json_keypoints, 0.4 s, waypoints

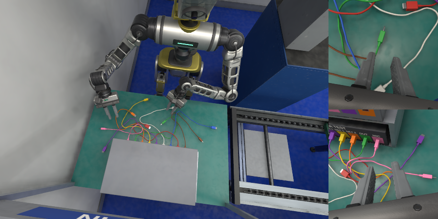R 451 -315 193, 58 27 -77, 42 -91 0, 27. L 334 -20 89, 46 -27 -85, -57 -82 -5, 26. Base. Camera 666 -43 971, -35 -1 -94, -14 99 4
{"right": {"points": [381.6, -347.9, 284.9, 441.5, -294.1, 192.9, 461.3, -336.4, 193.0]}, "left": {"points": [279.3, 12.3, 190.1, 321.4, -38.9, 87.5, 347.6, -1.2, 89.7]}, "base": [0.0, 0.0, 0.000]}

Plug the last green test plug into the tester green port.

{"right": {"points": [381.6, -347.9, 284.8, 441.6, -294.1, 192.9, 461.4, -336.3, 192.9]}, "left": {"points": [334.5, -0.7, 149.5, 362.5, -53.5, 43.0, 392.1, -18.4, 43.3]}, "base": [-0.3, -0.1, 0.000]}
